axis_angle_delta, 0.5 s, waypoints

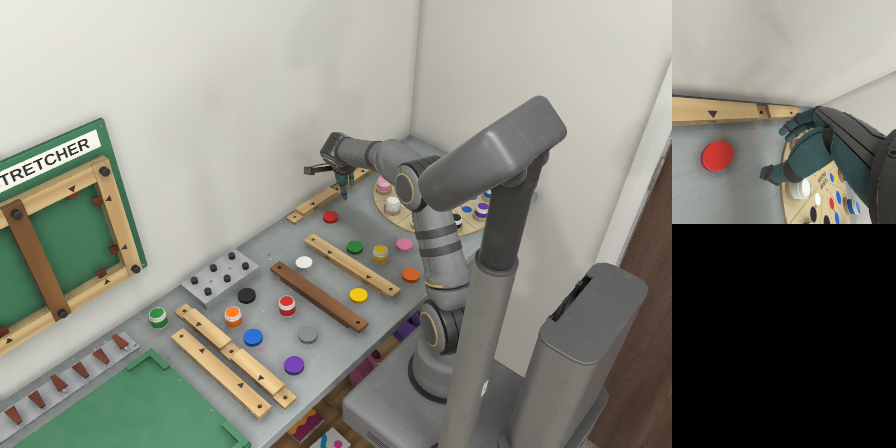R 541 -237 77, -8 -6 -99, 57 -82 0, 50, tips 12 8 105, 18 71 105, 4 71 106. Base. Camera -278 677 1019, 52 -55 -65, -74 -68 -1

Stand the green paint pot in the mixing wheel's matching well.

position: 2.1 21.5 0.0; rotation: 0.29 -0.31 0.91 14.6; thumb: 0.0 0.0 0.0; index: 0.0 0.0 0.0; middle: 0.0 0.0 0.0
